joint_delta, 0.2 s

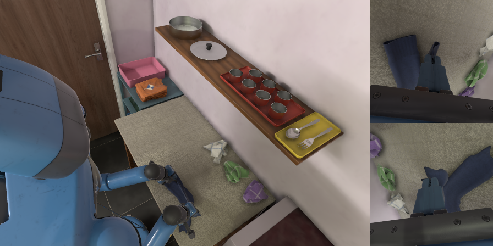R joints -22 -16 135 -11 -85 -74, 424 -123 111, 58 3 -81, -81 -5 -58, 2. L joints -26 -13 124 -16 -81 -62, 443 107 65, 56 4 -83, 83 5 56, 3. Torso joints 666. Base. Camera 136 -359 1147, 39 54 -75, 85 -52 7

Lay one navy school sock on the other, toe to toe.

R481453504480565527499 L483471504479541526498 B500500500
